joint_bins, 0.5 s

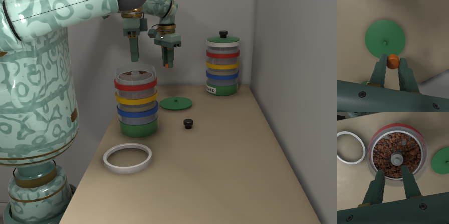R joints 109 -13 -90 88 -112 107 -114, 326 145 1083, 1 -1 -100, -1 100 -1, 30. L joints 90 72 -88 110 120 -105 109, 428 376 992, 0 1 -100, -61 79 1, 21. Torso joints 351. Base. Camera 432 -853 1324, -1 92 -40, 100 -1 -4

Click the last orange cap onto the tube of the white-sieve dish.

121 192 123 190 122 124 120 70 164 107 129 180 175 95 182 0 128 128 128 128
